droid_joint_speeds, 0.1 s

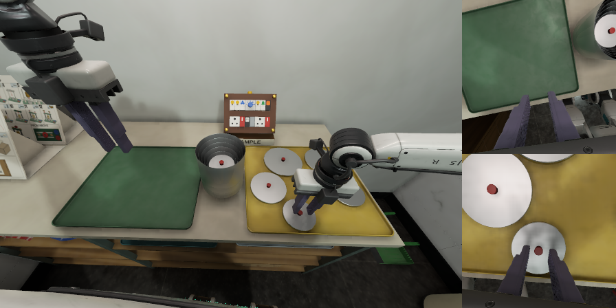R joints 102 47 -115 121 -91 72 -109, 377 -192 47, 0 0 -100, 1 -100 0, 32. L joints 129 62 -105 113 114 -101 51, 380 290 268, 0 0 -100, 0 -100 0, 32. Torso joints 356. Base. Head 6 46. Camera 150 8 506, 69 7 -72, 10 -100 0

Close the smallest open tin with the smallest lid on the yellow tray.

[-0.07, -0.01, -0.03, -0.02, -0.08, -0.05, 0.02, 0.75, 0.00, -0.01, 0.00, -0.01, 0.00, 0.00, 0.00, 0.75, -0.001, 0.000, 0.000, 0.00, 0.00, 0.00]
